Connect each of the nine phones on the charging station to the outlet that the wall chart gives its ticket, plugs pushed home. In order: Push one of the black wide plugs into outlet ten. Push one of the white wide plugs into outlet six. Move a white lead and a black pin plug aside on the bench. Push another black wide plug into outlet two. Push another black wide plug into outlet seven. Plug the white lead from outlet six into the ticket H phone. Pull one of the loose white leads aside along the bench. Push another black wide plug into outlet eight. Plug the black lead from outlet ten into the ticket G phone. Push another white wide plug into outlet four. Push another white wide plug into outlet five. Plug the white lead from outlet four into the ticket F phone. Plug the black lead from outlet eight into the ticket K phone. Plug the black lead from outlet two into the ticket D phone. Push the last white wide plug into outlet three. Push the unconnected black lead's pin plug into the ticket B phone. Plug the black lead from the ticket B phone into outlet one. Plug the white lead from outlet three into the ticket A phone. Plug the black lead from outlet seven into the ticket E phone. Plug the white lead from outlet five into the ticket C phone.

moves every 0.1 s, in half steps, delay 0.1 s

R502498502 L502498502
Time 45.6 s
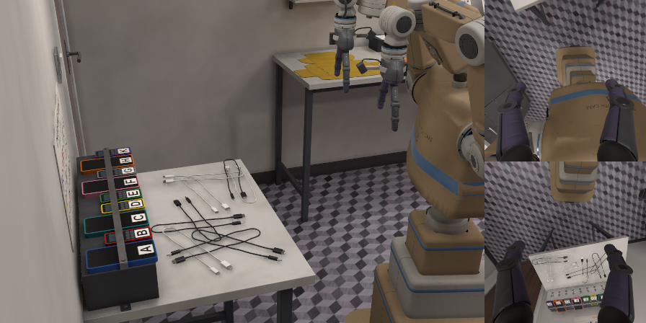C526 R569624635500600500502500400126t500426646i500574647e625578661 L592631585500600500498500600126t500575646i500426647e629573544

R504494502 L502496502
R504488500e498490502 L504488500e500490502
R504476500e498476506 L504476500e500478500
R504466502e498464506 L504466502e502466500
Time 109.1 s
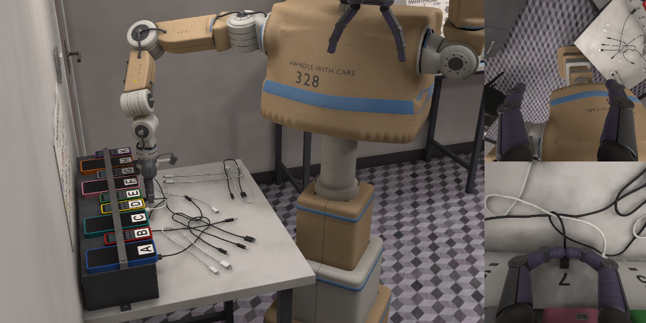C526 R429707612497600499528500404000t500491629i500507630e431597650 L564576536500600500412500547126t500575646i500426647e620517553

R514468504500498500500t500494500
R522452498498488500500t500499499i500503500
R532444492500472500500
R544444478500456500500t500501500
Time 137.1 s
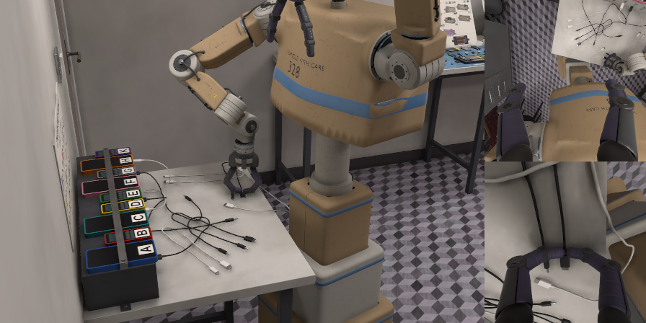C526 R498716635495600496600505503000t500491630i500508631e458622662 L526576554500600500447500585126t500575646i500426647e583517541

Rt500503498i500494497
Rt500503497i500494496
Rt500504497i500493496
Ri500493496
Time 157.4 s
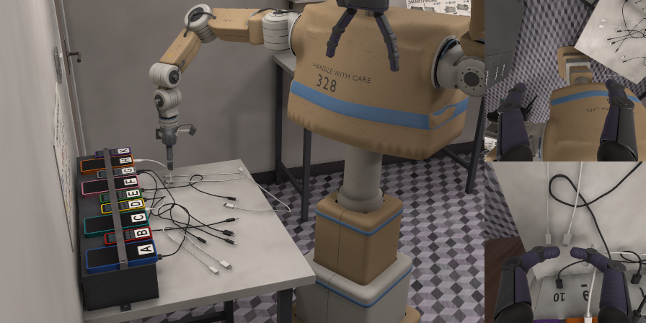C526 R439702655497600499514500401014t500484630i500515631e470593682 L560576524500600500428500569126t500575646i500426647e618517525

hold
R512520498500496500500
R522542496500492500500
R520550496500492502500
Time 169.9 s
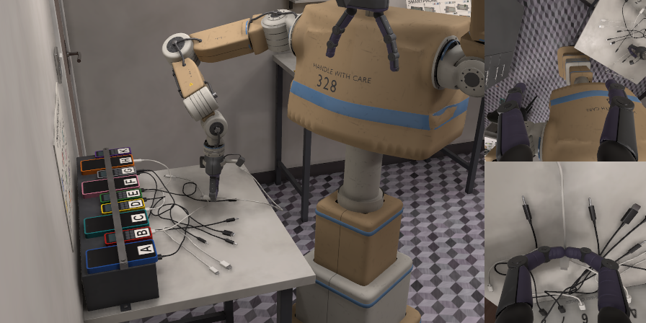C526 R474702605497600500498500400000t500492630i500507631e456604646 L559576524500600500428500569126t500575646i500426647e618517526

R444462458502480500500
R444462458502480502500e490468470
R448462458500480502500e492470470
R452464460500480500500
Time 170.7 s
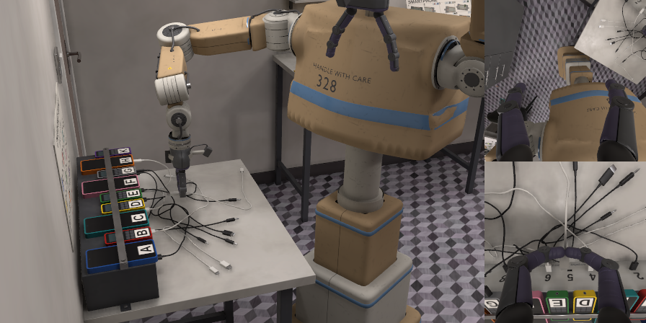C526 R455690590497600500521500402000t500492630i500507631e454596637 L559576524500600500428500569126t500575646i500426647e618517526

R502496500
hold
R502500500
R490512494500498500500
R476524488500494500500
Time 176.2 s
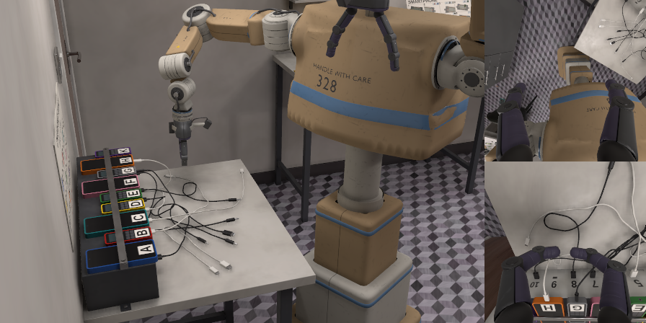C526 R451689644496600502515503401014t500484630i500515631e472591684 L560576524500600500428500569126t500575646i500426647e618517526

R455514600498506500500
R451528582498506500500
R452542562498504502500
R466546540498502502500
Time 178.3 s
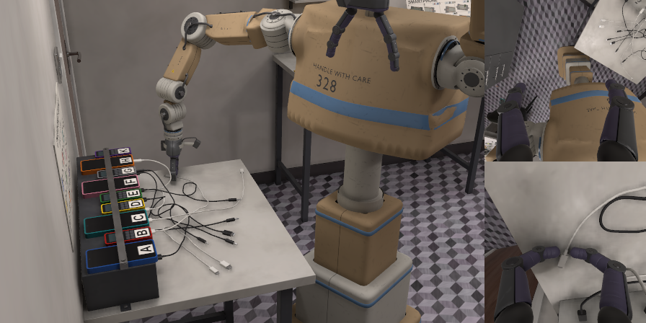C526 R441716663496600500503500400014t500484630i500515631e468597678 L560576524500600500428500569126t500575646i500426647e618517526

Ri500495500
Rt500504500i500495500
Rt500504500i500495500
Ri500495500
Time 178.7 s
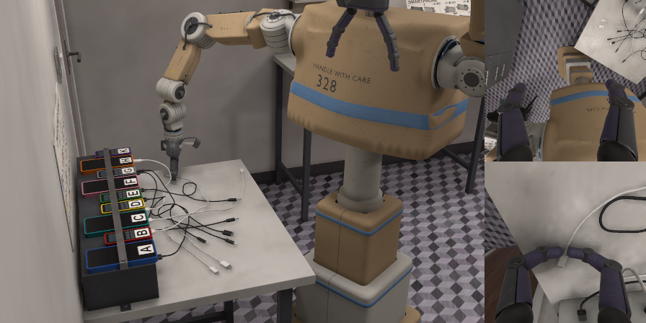C526 R441716663496600500503500400003t500490631i500509631e468597678 L559576524500600500428500569126t500575646i500426647e618517526

Rt500504500i500501500
Rt500501498i500497498
Rt500503497i500493496
hold
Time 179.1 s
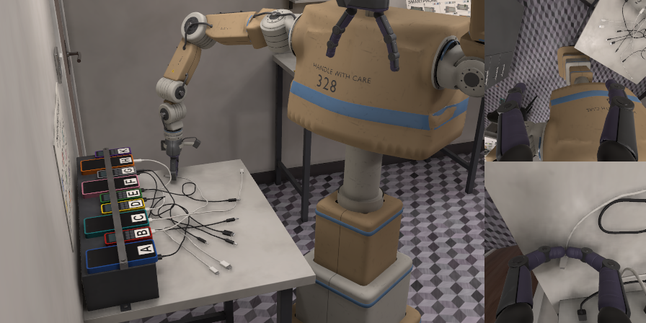C526 R441716663496600500503500400000t500492630i500508631e468597678 L560576524500600500428500569126t500575646i500426647e618517526

Rt500504498
Ri500493496
Rt500505497i500492496
Ri500491495
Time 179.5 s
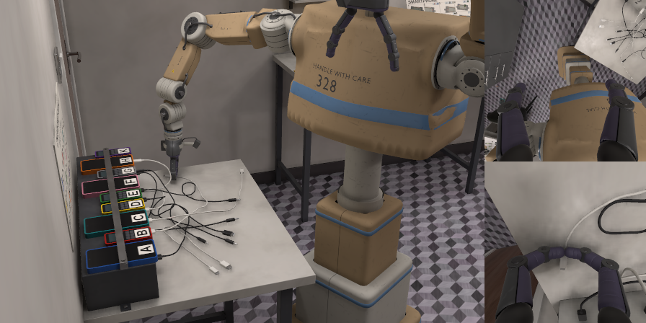C526 R441716663496600500503500400000t500492630i500507631e468597678 L559576524500600500428500569126t500575646i500426647e618517526

R512480498t500506496
R524458498500498500500i500490494
R532434496500496500500t500507495i500489493
R538420490500492500500i500488492
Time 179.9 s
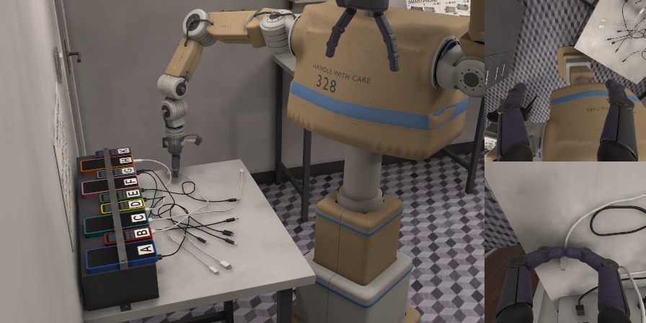C526 R444710663496600500504500400000t500492630i500507631e472593685 L559576524500600500428500569126t500575646i500426647e618517526

R538420470500490500500t500508495
R536428446500490500500i500487492
R533442428502490498500t500509494i500486491
R527454416502490498500i500485490
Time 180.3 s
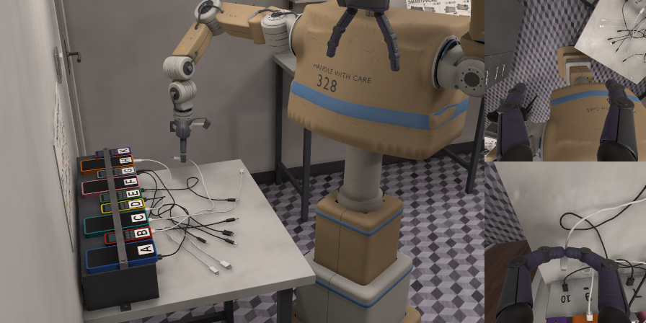C526 R452694655495600499511500401000t500492630i500507631e477589689 L560576524500600500428500569126t500575646i500426647e618517526

R519462406500488498500t500510493i500484489
R511470406500488498500
R497480404500490498500t500511493i500483488
R481488406500490500500i500483489e445514424
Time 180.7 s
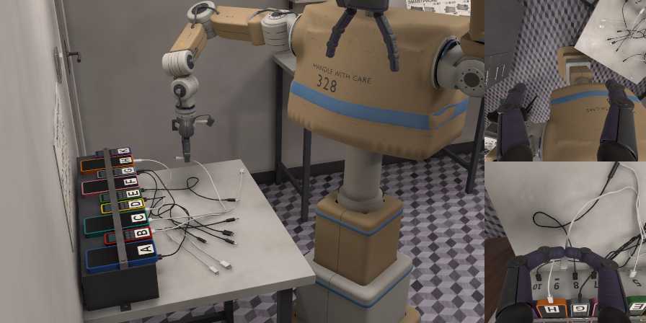C526 R455687636496600500519500402000t500492630i500507631e468592679 L559576524500600500428500569126t500575646i500426647e618517526

R465496408500490500500t500508495i500487492e447506414
R455502414500490500500e457508416
R449510428500492500500t500509494i500486490e467514422
R444516446t500511493i500483489e476512434
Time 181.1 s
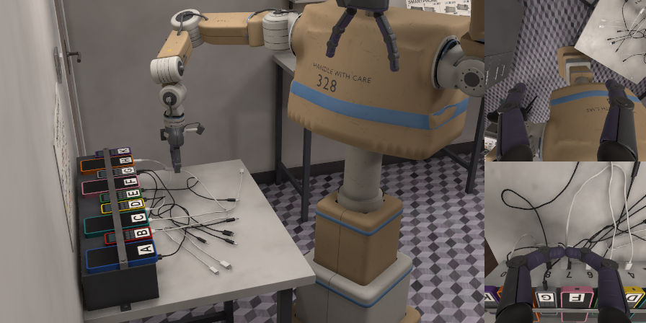C526 R446688616497600499526500403000t500492630i500507631e458594661 L559576523500600500428500569126t500575646i500426647e618517525

R450514466500498502500t500512491i500481486
R464508484t500514490i500479484
R480504492t500515489i500477482
Ri500478483
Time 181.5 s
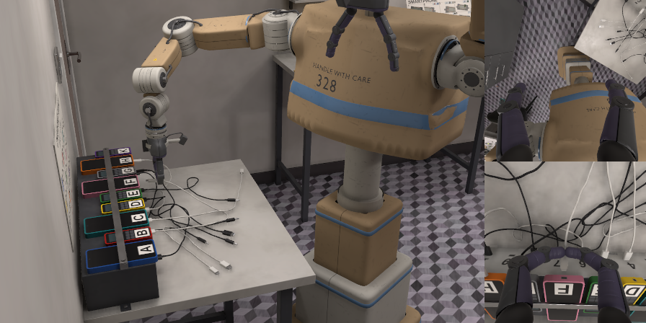C526 R436691609497600500527501404000t500492630i500507631e456596653 L559576524500600500428500569126t500575646i500426647e618517525

Rt500511492i500482487
Rt500508494i500486491
hold
R500496500
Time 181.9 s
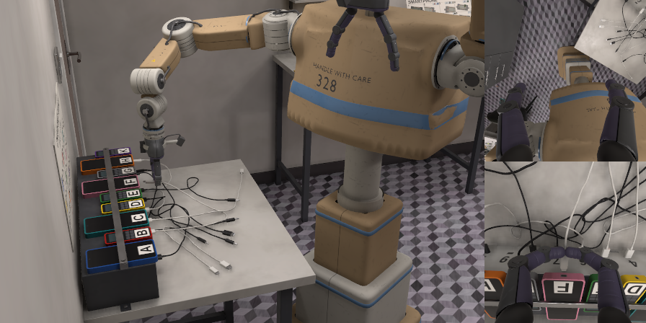C526 R436691609497600500527501404000t500492630i500507631e456596653 L560576524500600500428500569126t500575646i500426647e618517525

R494496498
R492496496
R494496498
R496496498
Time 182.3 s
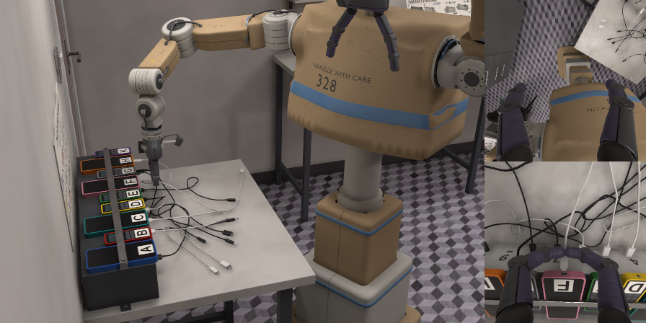C526 R434691609497600500527501404000t500492630i500507631e456596652 L559576524500600500428500569126t500575646i500426647e618517525

R494494498
R494492498
R496490498
R494488496t500510493i500484489
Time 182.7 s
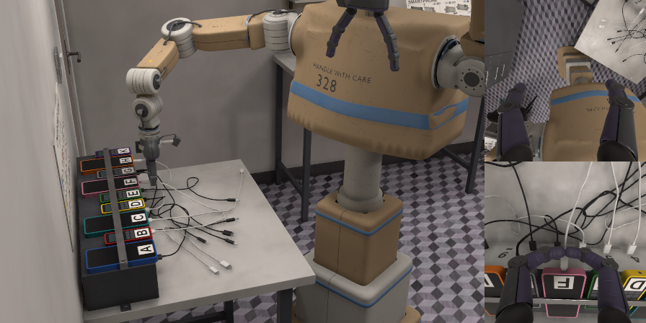C526 R433691608497600500527501404000t500492630i500507631e455596651 L560576524500600500428500569126t500575646i500426647e618517525

R492490494t500512492i500482487
R488492494498500502500t500513491i500479485
R486492494t500515489i500477482
R484492494t500516487i500475479
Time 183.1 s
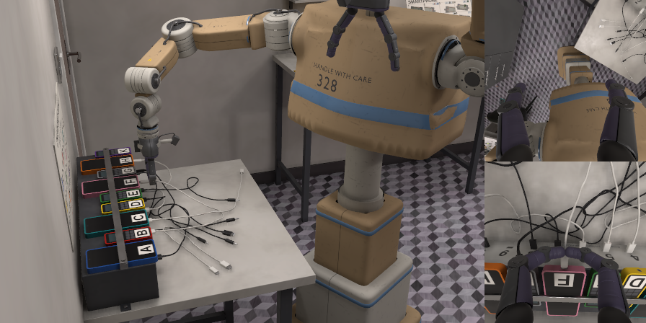C526 R432690608498600500528500404000t500492631i500507632e455595650 L560576524500600500428500569126t500575646i500426647e618517525

R482492492t500517486i500474478
R482494490
R488494494
hold
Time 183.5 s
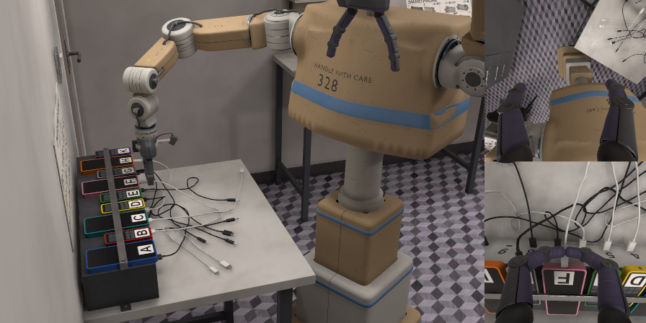C526 R431690608498600500528500404000t500492631i500507632e455596649 L560576524500600500428500569126t500575646i500426647e617517525

hold
R490494494
R496494498t500515488i500477481
R502496500t500505494i500489491
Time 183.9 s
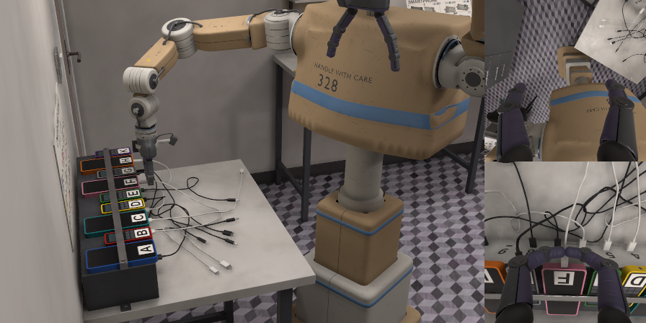C526 R431690608497600500528500404000t500492631i500507632e455596650 L560576524500600500428500569126t500575646i500426647e617517525

R504496502t500495499i500503497
R506492502t500492500i500508499
R510476502500498502500t500492501i500510500
R518464504500494500500t500495501
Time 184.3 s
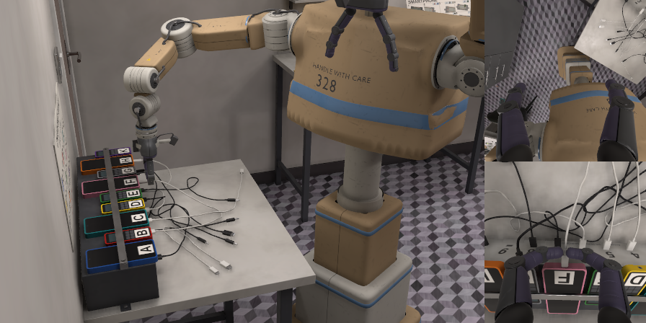C526 R432689608496600499528500404010t500486630i500512630e455595652 L559576524500600500428500569126t500575646i500426647e618517525

R534470508500474500500i500503501
R548486512500454500500
R554498514500442500500i500499500
R554506514500436500500t500501500
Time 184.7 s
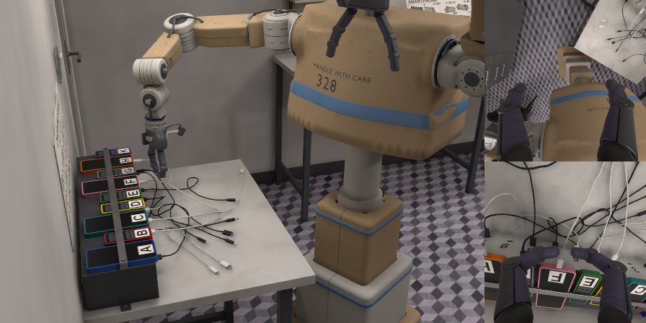C526 R440685611496600498555500416015t500484630i500516631e457593658 L560576524500600500428500569126t500575646i500426647e618517525

R552508512500434498500
R548508512500434498500
R546508512500434500500
R542508510500436500500e504498512
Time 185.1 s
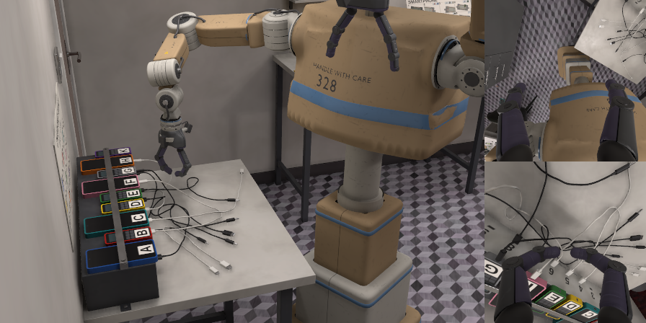C526 R450688613498600497588500453014t500485630i500515631e459594662 L559576524500600500428500569126t500575646i500426647e618517525

R542508510500434500500e504498510
R542508510500434500500e504500510
R542508510500434500500
R540508510500434500500
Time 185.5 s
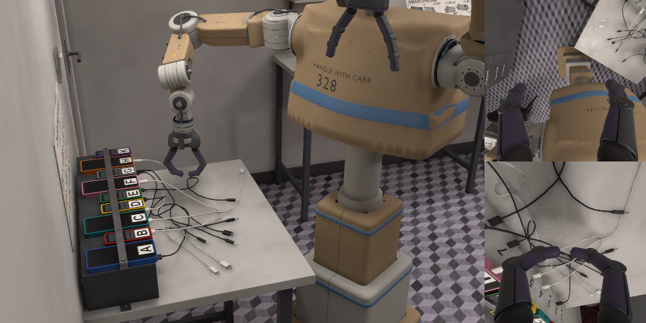C526 R459690615500600496600500501014t500485630i500515631e460594665 L560576524500600500428500569126t500575646i500426647e618517525

R540508510500436498500
R540508510500436498500
R540506510498434500500
R542508510500434500500
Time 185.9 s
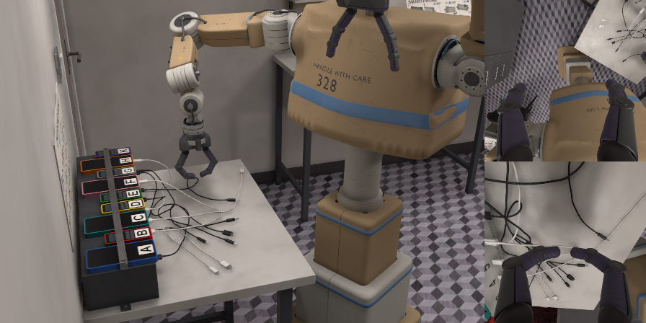C526 R467693618502600496587500548014t500485630i500515631e460595666 L559576524500600500428500569126t500575646i500426647e618517525

R544508510500434500500
R544508510500434500500
R546510510500434500500
R548512510500436498500e496508486
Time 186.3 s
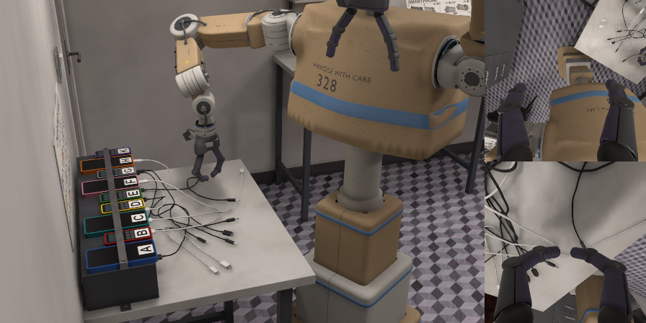C526 R476695620504600498553500585014t500485630i500515631e460597665 L560576524500600500428500569126t500575646i500426647e618517525

R550514512500438498500e494506484
R550518512500440500500
R538522510500454500500
R524522504498470500500
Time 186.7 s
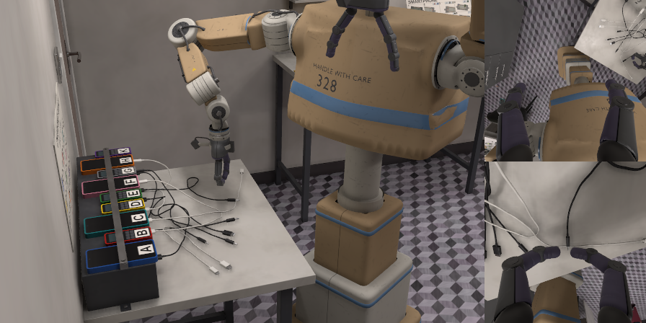C526 R485700623505600500514499599014t500485630i500515631e459600661 L560576524500600500428500569126t500575646i500426647e618517525

R512514504500484500500
hold
hold
hold
R498520500498506500500
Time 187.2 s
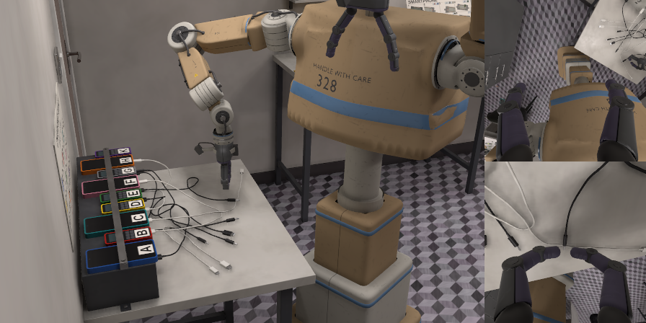C526 R487702623505600501507499600014t500485630i500515631e459601661 L559576524500600500428500569126t500575646i500426647e618517525

R494546502498510502500
R494554504498510502500
R496548502498508502500
R500532500
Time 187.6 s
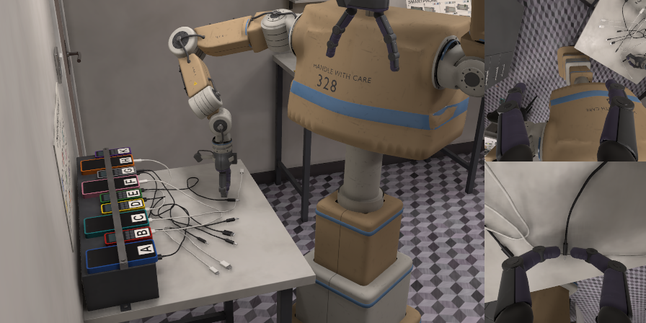C526 R485711624504600499513500599014t500485630i500515631e460606660 L559576524500600500428500569126t500575646i500426647e618517525

R502520500
R504508500
hold
hold
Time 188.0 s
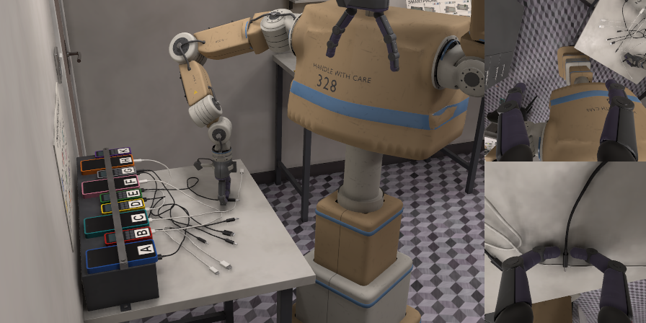C526 R485716624504600499514501599014t500485630i500515631e460608659 L560576524500600500428500569126t500575646i500426647e618517525

Rt500505500i500495500
hold
Ri500495500
Rt500504500i500495500
